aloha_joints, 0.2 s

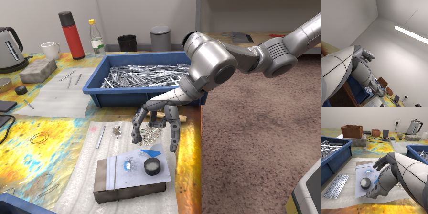R joints 18 36 11 92 -164 71 -114, 697 -470 120, 45 25 -86, 50 -87 0, 79, tips 11 4 134, 25 100 136, 6 98 135, -11 43 71. L joints 14 17 -31 107 -22 -8 118, 627 11 300, 33 -94 3, -88 -32 -35, 104, tips 9 10 133, 25 -112 135, 6 -113 135, -11 -113 131. Torso joints 603. Camera 878 -153 499, -44 -67 -60, -80 59 -8
[0.251, 0.291, -0.546, 1.875, -0.392, -0.136, 2.055, 1.00, 0.009, 0.010, 0.133, 0.025, -0.112, 0.135, 0.006, -0.113, 0.135, -0.011, -0.113, 0.131, 0.311, 0.624, 0.197, 1.604, -2.859, 1.241, -1.984, 0.76, 0.011, 0.004, 0.134, 0.025, 0.100, 0.136, 0.006, 0.098, 0.135, -0.011, 0.043, 0.071, 0.603]

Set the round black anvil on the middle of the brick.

[0.252, 0.292, -0.546, 1.875, -0.391, -0.136, 2.056, 1.00, 0.009, 0.010, 0.133, 0.025, -0.112, 0.135, 0.006, -0.113, 0.135, -0.011, -0.113, 0.131, 0.321, 0.639, 0.170, 1.591, -2.860, 1.246, -1.962, 0.76, 0.011, 0.002, 0.133, 0.025, 0.099, 0.136, 0.007, 0.100, 0.136, -0.011, 0.043, 0.071, 0.602]
